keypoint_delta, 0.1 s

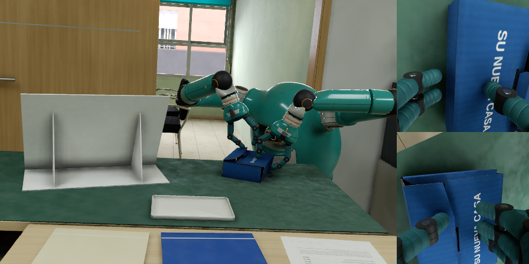R 196 354 1486, 44 88 -15, 84 -47 -28, 28, tips 0 -23 145, 12 22 146, -12 22 147. L 256 391 1408, -40 91 14, -86 -42 29, 44, tips 0 31 145, 12 -30 146, -12 -30 146. Base. Camera 447, 1 21 98, 100 -6 0

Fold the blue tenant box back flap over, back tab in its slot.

R499504500498501500505496498t500497501i500500500m500501500 L501498499506504499496498503t500493499i500500500m500499500 B500500500
